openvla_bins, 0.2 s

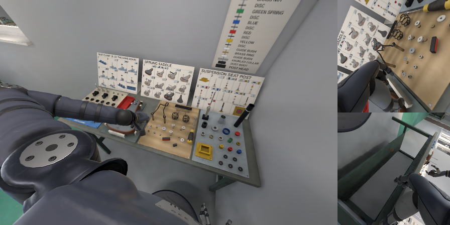R 233 501 552, 52 -41 75, -86 -21 47, 96, tips 15 -12 123, 21 106 124, 4 106 125, -13 107 122, -28 104 102. L -163 81 693, -23 56 80, -62 55 -56, 42, tips 15 -8 124, 15 -86 125, 6 -43 75, -10 -41 66, -22 -40 59. Head 32 49. Camera 1448, 0 -66 -75

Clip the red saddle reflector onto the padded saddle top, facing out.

128 128 128 128 128 128 255 128 128 128 128 128 128 128 128 128 128 128 128 128 128 128 154 137 124 118 161 153 110 128 128 128 128 128 128 128 128 128 128 128 128 128 128 128 128 128
